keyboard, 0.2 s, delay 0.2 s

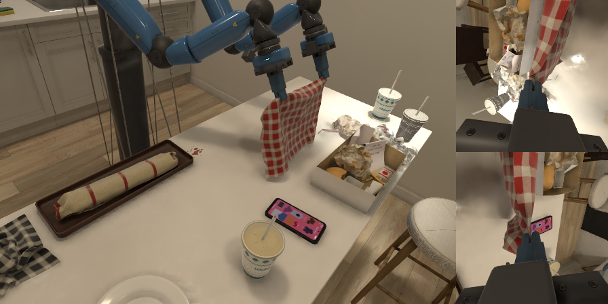R 184 383 742, 38 85 -36, 74 -51 -43, 3. L 353 383 919, 38 85 -37, -62 53 58, 2. Base. Camera 1560, 6 63 78, 100 -9 0

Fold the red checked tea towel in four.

R> a12 f14 w11 i2 j2 L> a12 f13 w11 i2 j2 z2
